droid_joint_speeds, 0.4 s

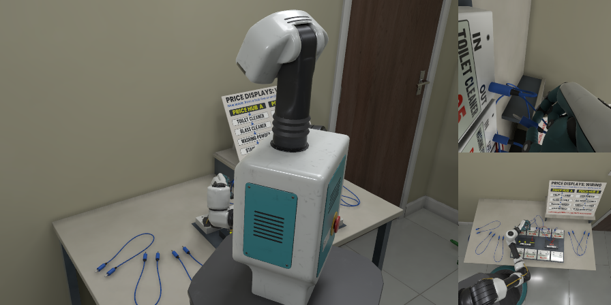R joints -5 27 86 -46 -67 23, 361 -567 93, -29 -83 -48, 93 -37 8, 1, tips 19 35 107, 18 56 108, 6 45 62, -10 43 55, -22 42 51. Torso joints 430. Base. Camera -216 695 899, 38 -82 -42, -90 -43 2

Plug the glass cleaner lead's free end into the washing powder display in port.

[0.03, 0.01, -0.02, 0.10, -0.05, -0.13, 1.00, 0.000, 0.000, 0.000, 0.000, 0.000, 0.000, 0.000, 0.000, 0.000, 0.000, 0.000, 0.000, 0.000, 0.000, 0.000, 0.000, 0.000, 0.000, 0.000]
